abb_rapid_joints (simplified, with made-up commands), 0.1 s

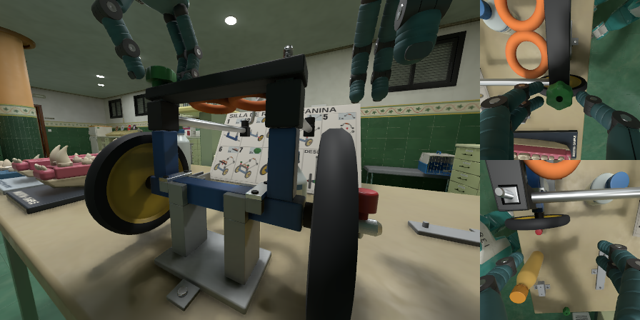R joints 117 74 -68 122 -59 97 -67, 340 -167 1133, 0 1 -100, 81 -58 0, 102, tips 0 -60 145, 12 59 147, -12 59 147. L joints 118 48 -68 90 -68 104 -148, 443 62 1157, 0 0 -100, -77 64 0, 44, tips 0 31 145, 12 -30 147, -12 -30 147. Torso joints 466. Base. Head -8 9. Camera 199 -13 1075, 98 -14 -15, -14 -99 0
T_ROB_R: MoveAbsJ [117.1,74.3,-68.5,122.1,-59.0,96.7,-67.4], v10, fine, tool0;
T_ROB_R: g_MoveTo 102.2;
T_ROB_R: Set_thumb [0.0,-60.1,145.1];
T_ROB_R: Set_index [11.5,59.3,146.8];
T_ROB_R: Set_middle [-11.5,59.0,146.6];
T_ROB_L: MoveAbsJ [118.0,48.0,-67.5,90.0,-68.4,103.9,-147.5], v10, fine, tool0;
T_ROB_L: g_MoveTo 44.0;
T_ROB_L: Set_thumb [0.0,30.8,145.3];
T_ROB_L: Set_index [11.5,-30.4,146.8];
T_ROB_L: Set_middle [-11.5,-30.1,146.6];
Set_torso [466.2];
Set_base [0.0,0.0,0.0];
Set_head [-7.9,8.5];

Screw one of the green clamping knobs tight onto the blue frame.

T_ROB_R: MoveAbsJ [117.0,74.2,-68.5,122.0,-59.1,96.7,-67.5], v10, fine, tool0;
T_ROB_R: Set_thumb [0.0,-60.0,145.2];
T_ROB_R: Set_index [11.5,60.0,146.7];
T_ROB_R: Set_middle [-11.5,58.9,146.6];
T_ROB_L: MoveAbsJ [120.8,48.9,-71.8,90.3,-66.1,101.1,-119.1], v200, fine, tool0;
T_ROB_L: g_MoveTo 46.2;
T_ROB_L: Set_thumb [0.0,31.9,145.2];
T_ROB_L: Set_index [11.5,-31.5,146.7];
T_ROB_L: Set_middle [-11.5,-31.8,146.5];
